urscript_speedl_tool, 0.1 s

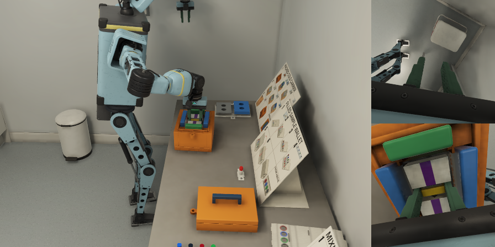R 28 923 1570, 0 100 0, -99 0 12, 41. L -14 680 2455, 1 100 0, 99 -1 13, 32. Base. Camera 1036, -1 51 86, 100 2 0

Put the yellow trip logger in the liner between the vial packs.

speedl(in_tool([-0.005, 0.006, 0.004, 0.00, 0.00, 0.00]), a=5) # right
rq_move(136) # right
speedl(in_tool([0.000, 0.000, 0.000, 0.00, 0.00, 0.00]), a=5) # left
rq_move(182) # left
set_base([0.000, 0.000, 0.00])
